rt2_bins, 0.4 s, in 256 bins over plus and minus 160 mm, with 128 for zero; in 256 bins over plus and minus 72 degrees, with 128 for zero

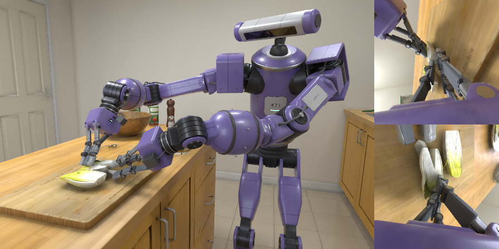R 603 -544 58, 58 -8 -81, 70 -47 54, 0. L 615 -427 60, -3 -89 -46, -41 43 -80, 10. Camera 1274 -19 316, -94 -29 -18, -30 95 1

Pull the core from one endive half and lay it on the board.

0 127 128 128 128 128 128 255 128 129 128 128 129 129 235
